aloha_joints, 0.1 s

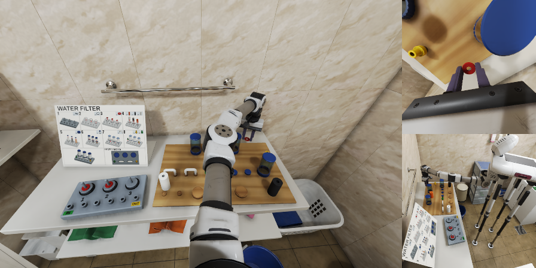R joints -21 94 100 40 80 87 -17, 938 11 888, -1 0 -100, 3 100 0, 29. Torso joints 631. Base. Head 20 39. Camera 250 29 1433, 73 27 -63, 34 -94 0
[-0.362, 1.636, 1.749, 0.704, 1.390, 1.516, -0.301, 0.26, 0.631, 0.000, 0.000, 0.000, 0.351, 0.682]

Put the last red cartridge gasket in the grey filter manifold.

[-0.382, 1.696, 1.726, 0.730, 1.367, 1.573, -0.309, 0.19, 0.631, 0.000, 0.000, 0.000, 0.351, 0.682]
